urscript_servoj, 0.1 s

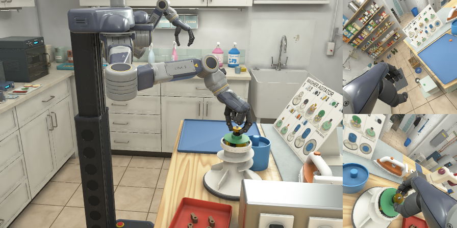R joints 70 80 -90 103 50 -70 57, 515 -336 221, -1 0 -100, 95 -32 -1, 22, tips 15 29 124, 24 67 125, 6 66 125, -10 42 56, -22 41 51. L joints 104 73 -34 116 94 -110 5, 281 421 406, 0 0 -100, -100 0 0, 40, tips 15 -19 124, 21 -74 125, 4 -75 125, -12 -75 122, -27 -77 109. Torso joints 746. Base. Camera 399 -1359 635, -10 94 -34, 99 10 0
servoj([1.2198, 1.4005, -1.5758, 1.8021, 0.8790, -1.2246, 0.9937]) # right
rq_move(196) # right
set_thumb([0.015, 0.029, 0.124]) # right
set_index([0.024, 0.067, 0.125]) # right
set_middle([0.006, 0.066, 0.125]) # right
set_ring([-0.010, 0.042, 0.056]) # right
set_little([-0.022, 0.041, 0.051]) # right
servoj([1.8075, 1.2816, -0.6019, 2.0310, 1.6385, -1.9141, 0.0937]) # left
rq_move(149) # left
set_thumb([0.015, -0.019, 0.124]) # left
set_index([0.021, -0.074, 0.125]) # left
set_middle([0.004, -0.075, 0.125]) # left
set_ring([-0.012, -0.075, 0.122]) # left
set_little([-0.027, -0.077, 0.109]) # left
set_torso([0.746])
set_base([0.000, 0.000, 0.0000])

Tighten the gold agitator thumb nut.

servoj([1.0531, 1.3752, -1.5509, 1.7611, 0.7415, -1.5589, 1.4487]) # right
rq_move(235) # right
set_thumb([0.017, 0.046, 0.119]) # right
set_index([0.023, 0.059, 0.123]) # right
set_middle([0.006, 0.058, 0.122]) # right
set_little([-0.021, 0.041, 0.051]) # right
servoj([1.8063, 1.2821, -0.6027, 2.0310, 1.6379, -1.9135, 0.0949]) # left
rq_move(148) # left
set_index([0.021, -0.073, 0.125]) # left
set_little([-0.027, -0.078, 0.109]) # left
set_base([0.000, 0.000, -0.0004])
